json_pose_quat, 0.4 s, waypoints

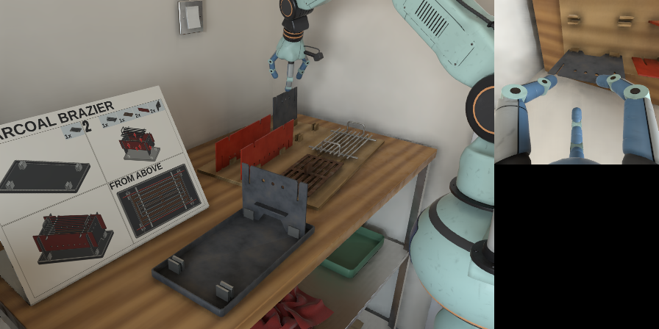R 660 -301 184, 26 -27 -93, 39 91 -16, 69, tips 0 -42 147, 37 22 147, -37 21 147. Base. Camera -95 831 525, 57 -70 -43, -77 -63 1
{"arm": {"position": [0.660, -0.301, 0.184], "rotation": [0.155, 0.186, 0.964, -0.113], "gripper": 0.069, "thumb": [0.000, -0.042, 0.147], "index": [0.037, 0.022, 0.147], "middle": [-0.037, 0.021, 0.147]}, "base": [0.000, 0.000, 0.000]}

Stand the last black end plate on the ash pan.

{"arm": {"position": [0.659, -0.301, 0.172], "rotation": [0.157, 0.185, 0.963, -0.115], "gripper": 0.059, "thumb": [0.000, -0.037, 0.147], "index": [0.032, 0.019, 0.147], "middle": [-0.033, 0.018, 0.147]}}
